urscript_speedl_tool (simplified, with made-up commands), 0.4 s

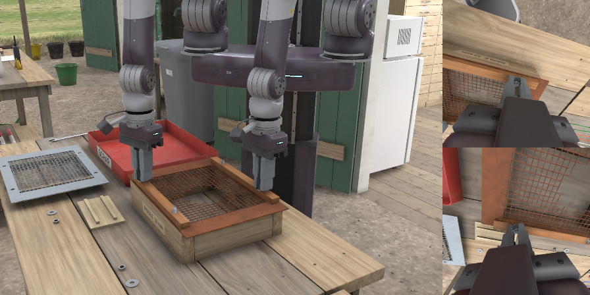R -183 429 998, -1 100 -1, 79 0 -61, 12. L 92 429 946, 0 100 -1, 57 0 -82, 12. Base. Camera 532, 0 34 94, 100 0 0

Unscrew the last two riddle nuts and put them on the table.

right: speedl(in_tool([0.000, -0.001, 0.000, 0.00, 0.00, 0.00]), a=5)
right: rq_move(181)
left: speedl(in_tool([0.003, -0.001, 0.000, 0.00, 0.00, 0.00]), a=5)
left: rq_move(181)
set_base([0.000, 0.000, 0.000])
